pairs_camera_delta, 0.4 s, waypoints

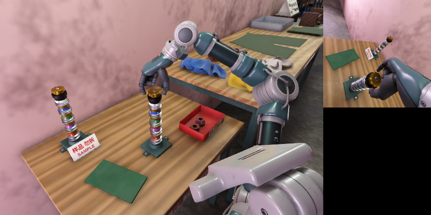R -26 -56 699, 2 82 57, -100 0 3, 36, tips 15 12 124, 15 83 125, 7 44 74, -10 40 66, -21 39 60. Camera 619, -1 -83 -56

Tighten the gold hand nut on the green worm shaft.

position x=-2 y=-1 z=+0 grip=-9 thumb thumb_x=+0 thumb_y=+6 thumb_z=+0 index index_x=+0 index_y=-8 index_z=+0 middle middle_x=+0 middle_y=+0 middle_z=+0 ring ring_x=+0 ring_y=+0 ring_z=+0 little little_x=+0 little_y=+1 little_z=+0
